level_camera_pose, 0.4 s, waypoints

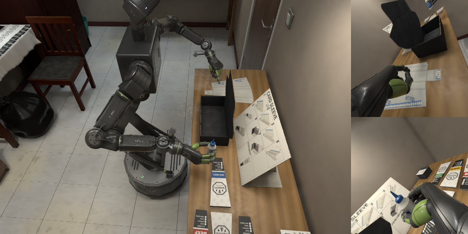R 132 908 626, 90 18 41, 41 0 -91, 31, tips 16 22 124, 20 68 125, 4 68 125, -12 68 122, -28 64 109. L 233 1037 1294, 10 98 -18, -49 21 85, 0, tips 33 -78 95, 28 -110 121, 5 -40 64, -10 -38 59, -22 -38 54. Base. Camera 1901, -3 74 67, 100 3 0
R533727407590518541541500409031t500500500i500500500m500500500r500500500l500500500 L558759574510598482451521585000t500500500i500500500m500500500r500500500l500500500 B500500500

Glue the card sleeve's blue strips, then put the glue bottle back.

R553739375596519521522500402016t501518496i500489497m500496499r500499500 L558759573510598482451521585000
